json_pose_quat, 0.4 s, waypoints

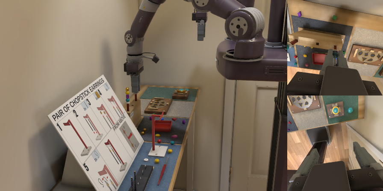R 239 -338 1127, 0 0 -100, 0 -100 0, 94. L 487 4 950, 0 0 -100, -2 -100 0, 14. Base. Camera 117 1372 1389, 23 -92 -31, -97 -23 -2
{"right": {"position": [0.239, -0.338, 1.127], "rotation": [0.002, 1.000, 0.000, -0.002], "gripper": 0.094}, "left": {"position": [0.487, 0.004, 0.950], "rotation": [0.000, -1.000, 0.009, 0.000], "gripper": 0.014}, "base": [0.000, 0.000, 0.000]}

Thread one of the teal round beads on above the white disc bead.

{"right": {"position": [0.238, -0.338, 1.127], "rotation": [0.000, 1.000, 0.000, -0.001]}, "left": {"position": [0.487, 0.004, 0.946], "rotation": [0.001, -1.000, 0.005, -0.003], "gripper": 0.000}, "base": [0.001, 0.000, 0.000]}
